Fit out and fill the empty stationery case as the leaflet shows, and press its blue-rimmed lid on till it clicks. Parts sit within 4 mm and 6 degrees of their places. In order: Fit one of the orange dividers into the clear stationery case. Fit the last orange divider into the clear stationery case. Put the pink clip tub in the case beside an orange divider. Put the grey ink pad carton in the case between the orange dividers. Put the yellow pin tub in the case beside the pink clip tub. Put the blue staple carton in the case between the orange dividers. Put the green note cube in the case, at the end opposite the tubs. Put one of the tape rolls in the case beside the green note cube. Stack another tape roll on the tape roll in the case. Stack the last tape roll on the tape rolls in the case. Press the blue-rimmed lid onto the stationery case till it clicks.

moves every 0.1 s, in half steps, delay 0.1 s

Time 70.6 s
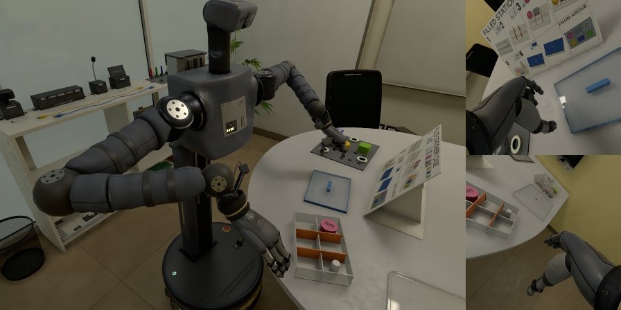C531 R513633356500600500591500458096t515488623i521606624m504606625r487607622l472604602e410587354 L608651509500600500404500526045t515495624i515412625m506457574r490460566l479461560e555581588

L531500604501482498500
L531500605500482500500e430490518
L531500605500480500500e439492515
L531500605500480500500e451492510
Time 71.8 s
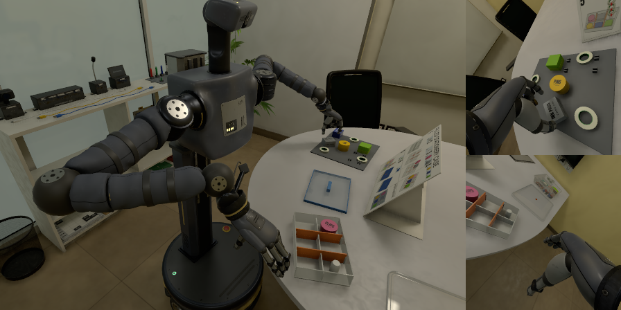C531 R513633356500600500591500458096t515488623i521606624m504606625r487607622l472604602e410587354 L626655569500600500401500489045t515495624i515412625m506457574r490460566l479461560e533576594

L500504500
hold
hold
hold
L500512500
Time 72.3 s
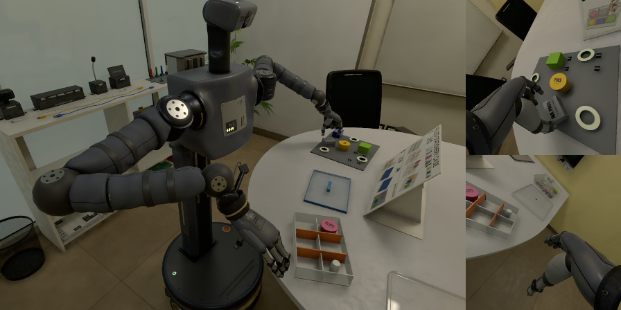C531 R513633356500600500591500458096t515488623i521606624m504606625r487607622l472604602e410587354 L626657569500600501401500489045t515495624i515412625m506457574r490460566l479461560e533576594

L499524498
L499530498
L500530500t500497500i500504500
L500522500t500496500i500505500
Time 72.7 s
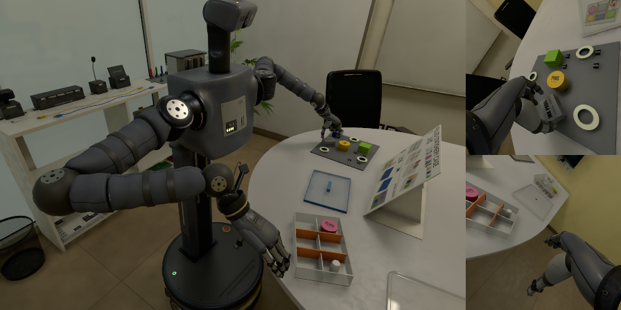C531 R513633356500600500591500458096t515488623i521606624m504606625r487607622l472604602e410587354 L626662569500600500401500489045t515495624i515412625m506457574r490460566l479461560e535579594

L500514500t500496500i500505500
L500508500t500496500i500505500
L500504500t500496500i500505500
Lt500496500i500505500
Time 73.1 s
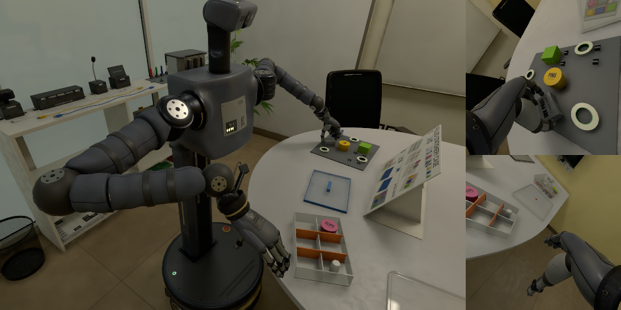C531 R513633356500600500591500458096t515488623i521606624m504606625r487607622l472604602e410587354 L626665569500600501401500489038t515490624i515419625m506457574r490460566l479461560e536579593

Lt500498500i500503500
Lt500494500i500507500m500500498r500499498l500500498
Lt500489499i501511499m500500497r500500497l501500497
L500498500m500500497r500500497
L500482500t501487499i502513498m500500497r500500497l501499497
L500462500i501513498m500500497r500500497
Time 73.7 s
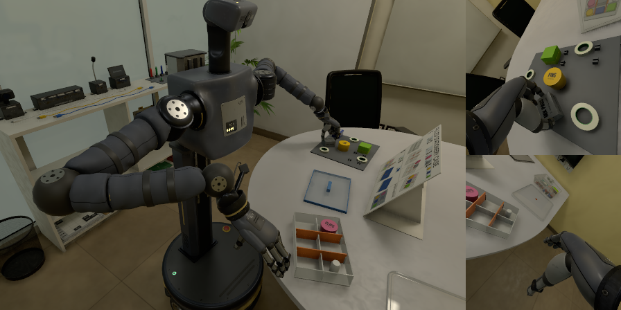C531 R513633356500600500591500458096t515488623i521606624m504606625r487607622l472604602e410587354 L626665569500600501401500489035t515488624i515421626m506457572r490460563l479461557e536579593

Re500502500 L499442498m500500497r500500497l500500498e480482502
L497432491500502500500i501512499m500500497r500500497l500500498
L491434468500512500500
L484446443500522500500m500500497r500499497l500499498
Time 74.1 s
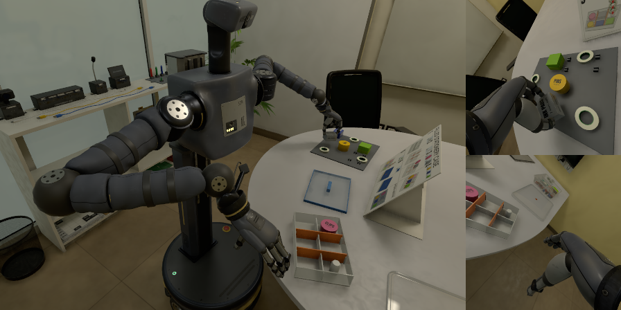C531 R513633356500600500591500458096t515488623i521606624m504606625r487607622l472604602e410587354 L626652567501600501400501491035t515489625i515421625m506457567r490460560l479460554e531574594

L478468420500528500500
L475488405500530500500m500500497l500499498e506502500
L473500398500530500500e517510499
L473502398500530500500m500499498r500499499l500499499e526510497
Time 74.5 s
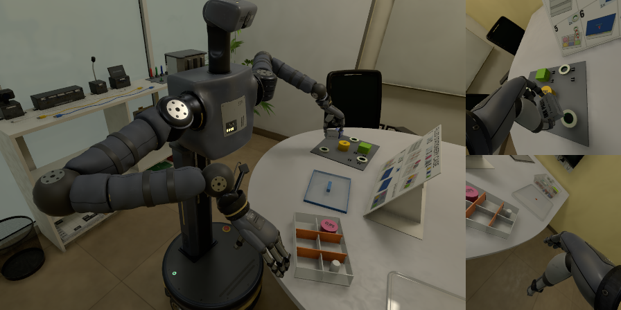C531 R513633356500600500591500458096t515488623i521606624m504606625r487607622l472604602e410587354 L620646549501600501401501512035t515489625i515421626m506457564r490459557l478459552e533573594

L472500400500530500500
L472500400500530500500
L470500399499530502500m500499500r499499499
L471500397498530501500e553512489
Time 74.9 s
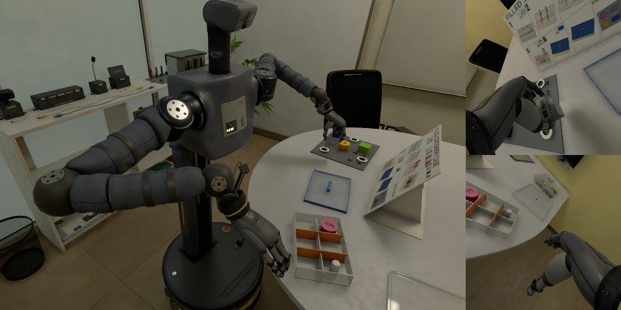C531 R513633356500600500591500458096t515488623i521606624m504606625r487607622l472604602e410587354 L614646526501600501406501535035t515489625i515421626m506456563r490458556l478458551e541574592

L473500398498530499500e562518483
L472500400500530500500
L472500400500530500500
L473500398500530500500
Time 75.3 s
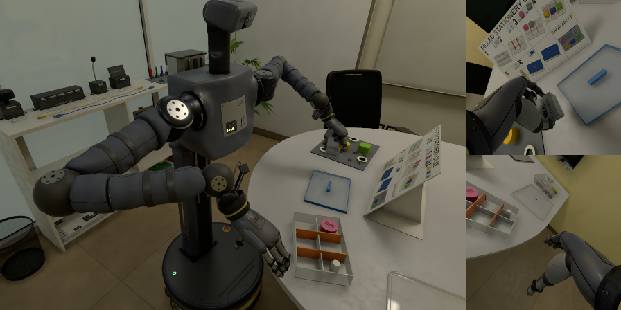C531 R513633356500600500591500458096t515488623i521606624m504606625r487607622l472604602e410587354 L607646504501600501417501555036t515489625i515421626m506455563r490458556l478458551e557577587

L473498398500530500500
L472500400498530501500
L472500400498530501500
L472500400500530500500
